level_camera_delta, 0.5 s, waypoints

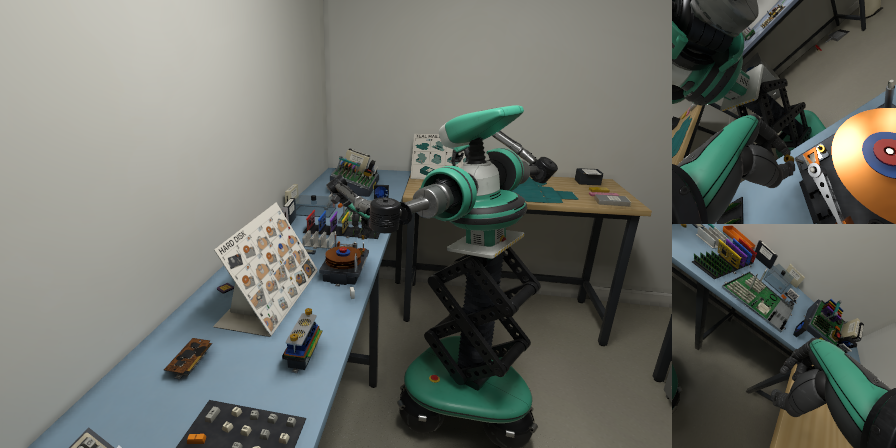R 605 536 2090, 0 100 0, -97 0 25, 15, tips 15 26 124, 16 68 125, 6 44 75, -10 40 66, -21 39 60. L 91 652 1520, 0 100 0, -97 0 24, 2, tips 15 -33 124, 16 -56 126, 6 -44 66, -10 -41 59, -21 -40 53. Base. Camera 762, -1 37 93, 100 2 0

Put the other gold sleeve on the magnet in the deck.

R500500500500500500499t500500500i500500500m500500500r500500500l500500500 L500506498500500500498t501493499i501507498m500500500r500500501l501500501 B500500500
